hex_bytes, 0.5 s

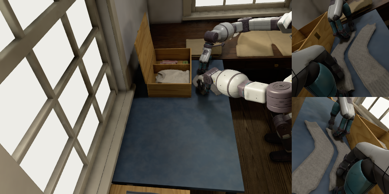R 331 1135 1501, -2 100 -4, -60 -4 -80, 30, tips 21 30 153, 30 81 155, 6 81 155. L 285 1135 1271, -1 100 3, 30 4 -95, 32, tips 21 -30 153, 30 -81 155, 6 -84 154. Base. Camera 1156, -8 67 74, 99 11 0

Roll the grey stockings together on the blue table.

80085780D80C801800E1380A8338067FF7A080180079F8017FE7AB8077EE8017FEDD78037BE8077FF85F80180084D800800800800
